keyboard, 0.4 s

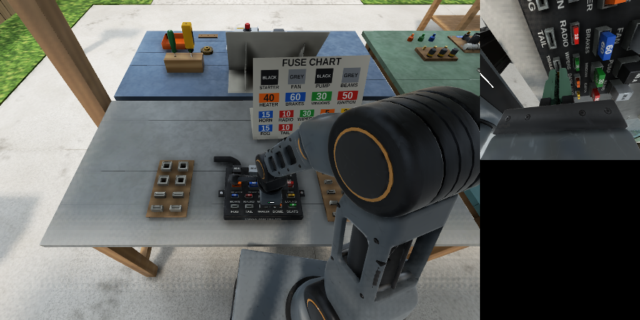R 81 627 309, 1 100 1, 0 -1 100, 4. Base. Head 8 54. Camera 703, 0 81 59, 100 0 0

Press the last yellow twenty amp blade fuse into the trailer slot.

> a5 f3 s2 x4
